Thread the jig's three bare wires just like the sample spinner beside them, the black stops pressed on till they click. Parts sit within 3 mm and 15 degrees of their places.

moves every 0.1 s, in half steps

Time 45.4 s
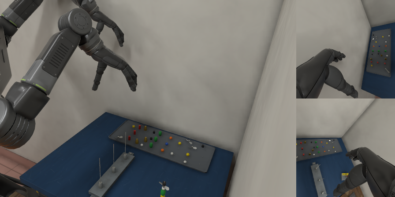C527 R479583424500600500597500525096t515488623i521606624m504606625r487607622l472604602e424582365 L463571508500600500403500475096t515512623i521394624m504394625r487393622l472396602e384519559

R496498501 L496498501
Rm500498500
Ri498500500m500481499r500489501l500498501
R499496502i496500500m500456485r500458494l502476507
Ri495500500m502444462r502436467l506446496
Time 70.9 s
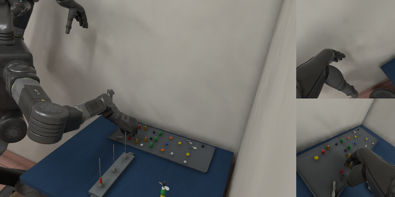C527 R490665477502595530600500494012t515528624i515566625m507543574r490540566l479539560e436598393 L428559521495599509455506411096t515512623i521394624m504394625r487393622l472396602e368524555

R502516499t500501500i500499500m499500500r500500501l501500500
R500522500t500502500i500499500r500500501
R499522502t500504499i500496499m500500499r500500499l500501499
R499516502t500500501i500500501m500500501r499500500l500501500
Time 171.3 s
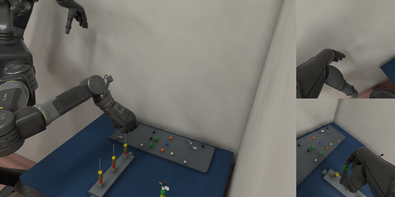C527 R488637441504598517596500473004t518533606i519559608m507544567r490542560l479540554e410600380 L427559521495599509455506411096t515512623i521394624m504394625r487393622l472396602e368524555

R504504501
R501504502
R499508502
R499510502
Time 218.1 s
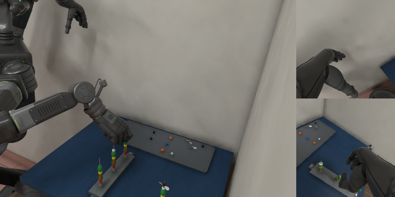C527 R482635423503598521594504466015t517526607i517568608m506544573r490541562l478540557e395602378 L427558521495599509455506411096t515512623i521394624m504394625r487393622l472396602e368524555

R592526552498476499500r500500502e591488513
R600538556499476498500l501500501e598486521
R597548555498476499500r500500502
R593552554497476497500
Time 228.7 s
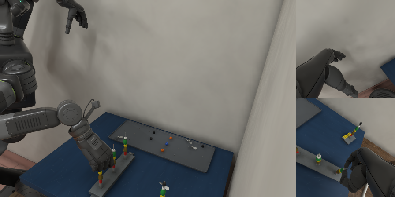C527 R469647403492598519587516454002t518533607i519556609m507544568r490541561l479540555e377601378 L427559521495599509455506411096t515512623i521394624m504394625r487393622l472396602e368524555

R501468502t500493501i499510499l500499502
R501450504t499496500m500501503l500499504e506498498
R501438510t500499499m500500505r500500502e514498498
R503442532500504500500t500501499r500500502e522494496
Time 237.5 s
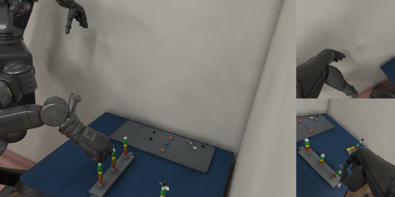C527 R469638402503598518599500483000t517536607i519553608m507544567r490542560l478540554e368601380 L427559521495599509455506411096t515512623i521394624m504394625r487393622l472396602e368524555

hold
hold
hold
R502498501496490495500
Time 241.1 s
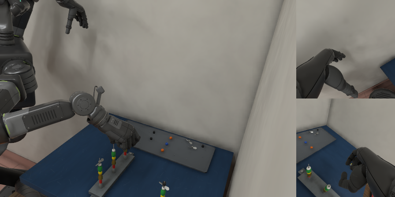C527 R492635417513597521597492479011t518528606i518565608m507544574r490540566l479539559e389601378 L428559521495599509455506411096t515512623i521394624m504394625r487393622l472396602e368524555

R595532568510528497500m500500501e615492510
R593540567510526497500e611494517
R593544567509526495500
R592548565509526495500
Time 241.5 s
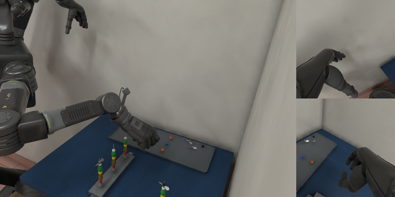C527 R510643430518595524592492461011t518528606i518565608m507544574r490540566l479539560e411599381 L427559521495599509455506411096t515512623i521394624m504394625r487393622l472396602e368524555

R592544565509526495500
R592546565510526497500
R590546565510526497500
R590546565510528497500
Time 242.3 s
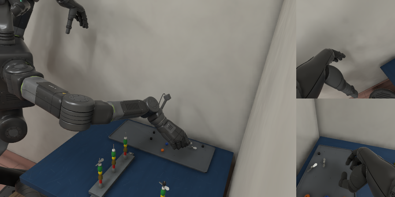C527 R547661455530591528573496432011t518528606i518565608m507544574r490540566l479539560e452598408 L428559521495599509455506411096t515512623i521394624m504394625r487393622l472396602e368524555

R586544560509526495500
R579540556508524498500
R563534544506520498500
R542530529506514498500
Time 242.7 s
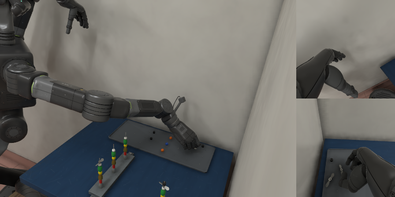C527 R561669466535589528562499422011t518528606i518565608m507544574r490540566l479539560e464603429 L428559522495599509455506411096t515512623i521394624m504394625r487393622l472396602e368524555

R520522513
hold
hold
R498496499
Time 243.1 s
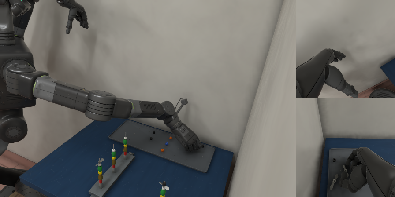C527 R563672466536589528561500421011t518528606i518565608m507544574r490540566l479539560e466606434 L428559521495599509455506411096t515512623i521394624m504394625r487393622l472396602e368524555

hold
Rt500502500i500498499
R498500499i500497499m500500499r500500499
R497504497499502498500i500499499m499500500r499500500
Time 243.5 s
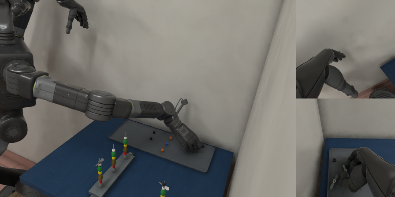C527 R563672466536589528561500421009t518529606i518563607m507543574r490540566l479539559e466606434 L428559522495599509455506411096t515512623i521394624m504394625r487393622l472396602e368524555

R496512495i500498500
R498516499i500501500
R498512501
Ri500501500
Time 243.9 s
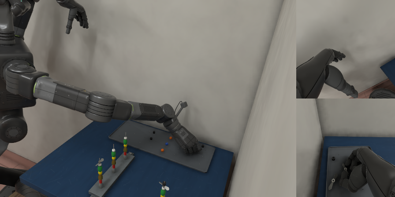C527 R563675466537589528560500420008t518530606i518564607m506543574r490540566l479539560e466607435 L428559521495599509455506411096t515512623i521394624m504394625r487393622l472396602e368524555

hold
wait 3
R494494500
hold
hold
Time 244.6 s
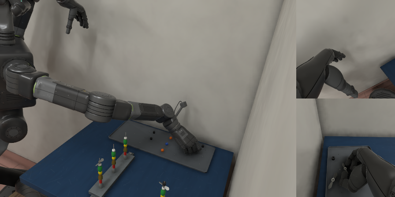C527 R563675466537589528560499420008t518530606i518564608m506543574r490540566l479539560e465607434 L428559521495599509455506411096t515512623i521394624m504394625r487393622l472396602e368524555

R498496499
hold
hold
Rt500505500i500495500
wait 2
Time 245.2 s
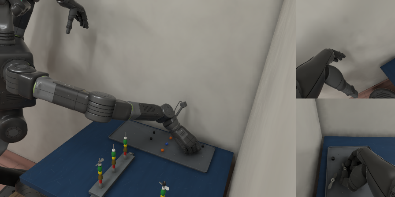C527 R563675466537589528560500420003t518534606i518560608m506543574r490540566l479539560e465607434 L428559521495599509455506411096t515512623i521394624m504394625r487393622l472396602e368524555

Ri501495500
Rt500501500i501495500
Rt500501500i501495500
Rt500502500i500495500
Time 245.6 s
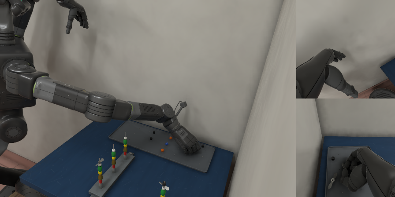C527 R563675466537589528560500420000t518536606i519556608m506543574r490540566l479539560e465607434 L428559522495599509455506411096t515512623i521394624m504394625r487393622l472396602e368524555

Rt500503500i500495500
Rt500503500i500500499
Rt500501499i501498498m500500499r500500499
Rt500501498i501497497m501500497r500500497l501501498
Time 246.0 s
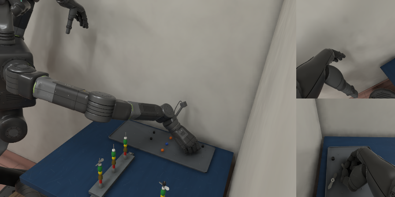C527 R563675466537589528560500420000t518536606i519555608m506543574r490540566l479539560e465607434 L428559522495599509455506411096t515512623i521394624m504394625r487393622l472396602e368524555

Rt500501498i501496498l501500497
Ri500497499m500500497r500500497
Rm500500497r500500497l500500498
Rr500501498l500501498
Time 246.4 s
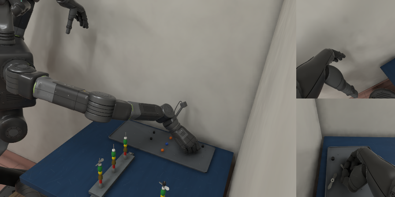C527 R563675466537589528560500420000t518536606i519554608m506543570r490540562l479539556e465607434 L428559521495599509455506411096t515512623i521394624m504394625r487393622l472396602e368524555

hold
R496494501
R496486499
R488474495500498500500
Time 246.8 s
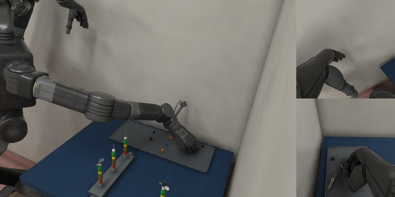C527 R563674465537589528560500420000t518536606i519554608m507543569r490541561l479540555e465607434 L428559522495599509455506411096t515512623i521394624m504394625r487393622l472396602e368524555

R476464488500494500500e488474460
R456456478500488500500
R434454465500482500500
R414452456500478500500
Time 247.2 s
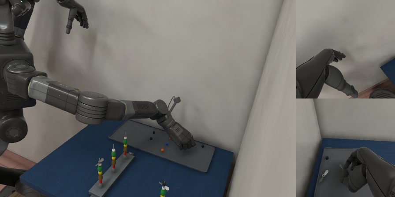C527 R553666461535589531567499426000t518536606i519553608m507543569r490541561l479540555e461601421 L428559522495599509455506411096t515512623i521394624m504394625r487393622l472396602e368524555

R406452450500476500500
R404450451501476502500
R404450451501474502500
R405450453501474502500t500503499m500501499r500501499
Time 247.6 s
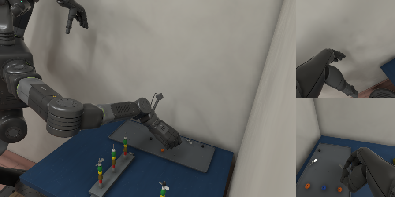C527 R535657451529589536578500438000t518536606i519553608m507543569r490541561l479540555e445598401 L428559521495599509455506411096t515512623i521394624m504394625r487393622l472396602e368524555

R407452452500474500500
R407450452500474500500l500500499
R407450452500474500500m500500499
R405450453501476502500e383510443
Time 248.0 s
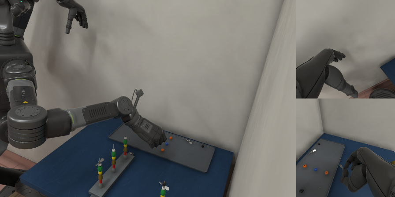C527 R519649443524589540586499449000t518536606i519554608m507544568r490542560l478540555e425597386 L428559521495599509455506411096t515512623i521394624m504394625r487393622l472396602e368524555

R407452452501476502500
R407452452501474502500
R406454450500474500500
R407454452500474500500e382504482
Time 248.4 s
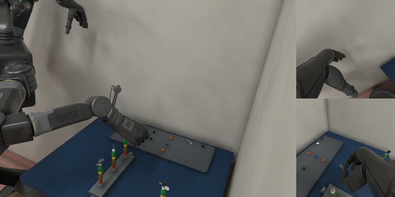C527 R498639432516589543594500466000t518536606i519554608m507544567r490542560l478540554e403599379 L427559521495599509455506411096t515512623i521394624m504394625r487393622l472396602e368524555

R405456453500474500500e383506491
R412466457501474502500e391510497
R424482462501478502500e411510503
R444502473501484502500
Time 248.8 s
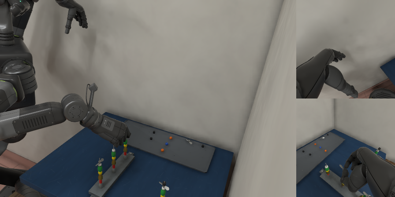C527 R481634424509589545598500480000t518536606i519554608m507544567r490542560l478540554e382600378 L427559521495599509455506411096t515512623i521394624m504394625r487393622l472396602e368524555

R471516486500490500500
R488522495
hold
R501504502501500502500
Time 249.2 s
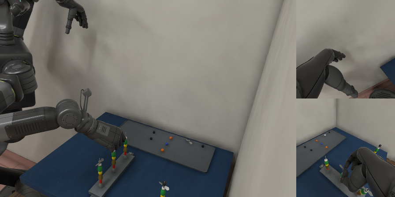C527 R478637422508589546599500484000t518536606i519554608m507544567r490542560l478540554e376602378 L428559521495599509455506411096t515512623i521394624m504394625r487393622l472396602e368524555

hold
hold
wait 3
R503500503
hold
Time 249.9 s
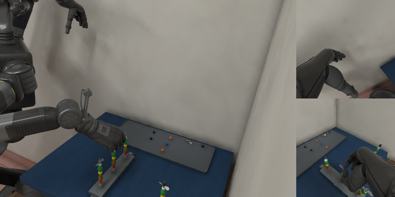C527 R479637422507589546599500484000t518536606i519554608m507544567r490542560l478540554e377601378 L427559521495599509455506411096t515512623i521394624m504394625r487393622l472396602e368524555

R503500503
hold
hold
R503496503495490497500
R503496503490478495500
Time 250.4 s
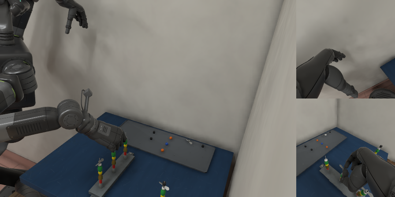C527 R479637422507589545599499487000t518536606i519554608m507544567r490542560l478540554e377601378 L427559521495599509455506411096t515512623i521394624m504394625r487393622l472396602e368524555

R503496503486472494500
R503496503486470494500
R502496506486470494500
R502496506488472495500e512512499
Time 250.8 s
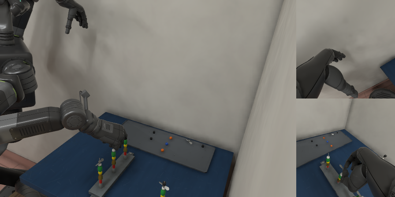C527 R479637422502593537600494508000t518536606i519554608m507544567r490542560l478540554e380602378 L427559521495599509455506411096t515512623i521394624m504394625r487393622l472396602e368524555

R501500504491482496500
R501504502
R501508504
R501510504
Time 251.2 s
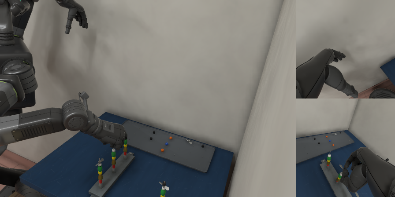C527 R479638422501594534599494513000t518536606i519554608m507544567r490542560l478540554e381603378 L427559521495599509455506411096t515512623i521394624m504394625r487393622l472396602e368524555

R501512504
R499516502
R499522502
R501526504
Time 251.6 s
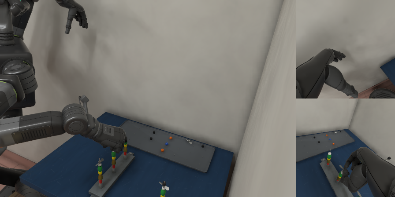C527 R479641422501594534599494513000t517536606i519554608m507544567r490542560l478540554e381603378 L427559521495599509455506411096t515512623i521394624m504394625r487393622l472396602e368524555

R501518504
hold
hold
hold
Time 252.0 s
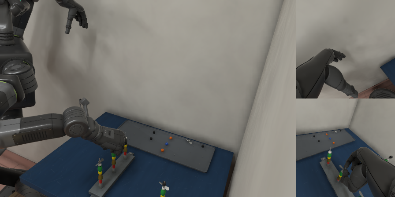C527 R479644422501594534599494513000t517536606i519554608m507544567r490542560l478540554e381603378 L427559521495599509455506411096t515512623i521394624m504394625r487393622l472396602e368524555

hold
Rt500501500i500499500
R501496504t499500500i500499500
R501494504t500499500i500501500
R501494504t500498500i500502500
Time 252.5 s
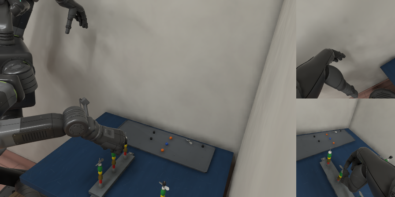C527 R479644422501594534599494513000t517536606i519554608m507544567r490542560l478540554e381603378 L427559521495599509455506411096t515512623i521394624m504394625r487393622l472396602e368524555

R501494502t501497500i500503500
R501492502t501493501i499509500m500500502r500500502l500500502
R501482502m500499505l501499504
R501472504t500497500i499507500m500500505
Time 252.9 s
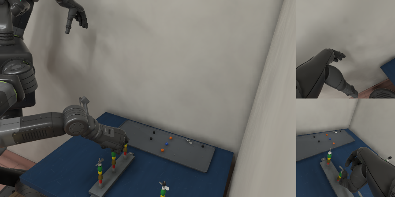C527 R479642422501594534599494513008t518530607i518561608m507544569r490542562l478540556e381603378 L427559521495599509455506411096t515512623i521394624m504394625r487393622l472396602e368524555

R506456507m500500504r500500502e510500499
R517448514m500500503r500500502l500500502
R542462529498502501500r500500502
R567486549
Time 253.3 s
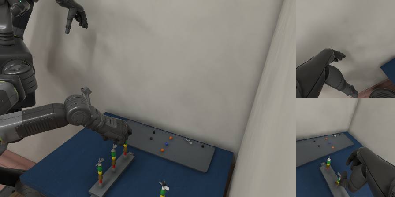C527 R481634423502594534599494513009t518530606i518564608m507543574r490542564l479539559e386601378 L427559521495599509455506411096t515512623i521394624m504394625r487393622l472396602e368524555

R584516561496504501500r500499501
R592532565r500499501e610490512
R593542567496504499500e612494519
R592542565498504499500r500499501e608492527
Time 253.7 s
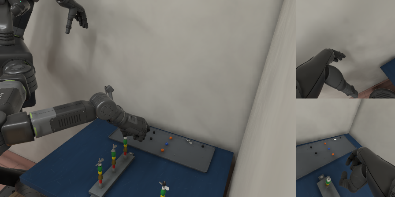C527 R500639436501595532599495511009t518530606i518564608m507543574r490541565l478539560e406599379 L428559521495599509455506411096t515512623i521394624m504394625r487393622l472396602e368524555

R590544565496504499500e608490533
R589546563496504499500e606496542
R592542565495504497500
R592546565496504499500
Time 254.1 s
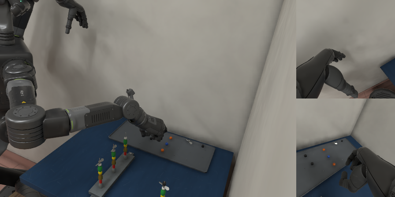C527 R517648448502595530599496509009t518530606i518564608m507543574r490540566l478539560e427597387 L427559521495599509455506411096t515512623i521394624m504394625r487393622l472396602e368524555

R592546565496504499500
R589544563496504499500
R589544563496506499500
R589544561
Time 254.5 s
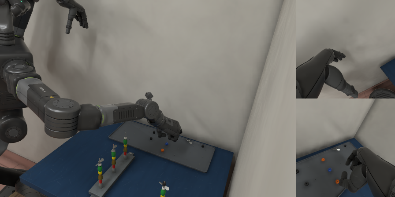C527 R535657460501596528600496507009t518530606i518564608m507543574r490540566l478539560e446598401 L428559521495599509455506411096t515512623i521394624m504394625r487393622l472396602e368524555

R591544563497504497500e578512594
R591542561497504497500
R583538557495504497500
R570536548496504499500
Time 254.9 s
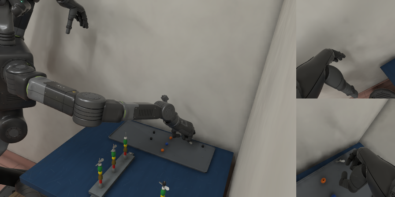C527 R553666473502597526600496505009t518530606i518564608m507543574r490540566l478539560e461601421 L428559522495599509455506411096t515512623i521394624m504394625r487393622l472396602e368524555

R549532533
R531526520
R514514506
R504504501499502498500
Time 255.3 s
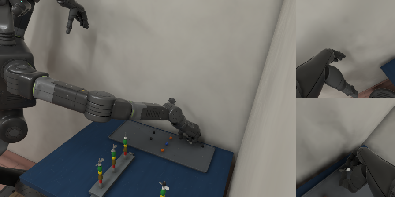C527 R560672478502597525600497504009t518530606i518564608m507543574r490540566l478539560e465606433 L428559522495599509455506411096t515512623i521394624m504394625r487393622l472396602e368524555

hold
hold
hold
hold
hold
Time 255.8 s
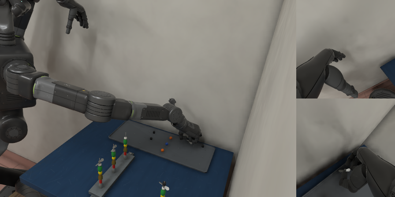C527 R561672477503597525600496503009t518530606i518564608m507543574r490540566l478539560e465606433 L428559522495599509455506411096t515512623i521394624m504394625r487393622l472396602e368524555

R494494500
hold
hold
hold
R499500498t500501500i500498500
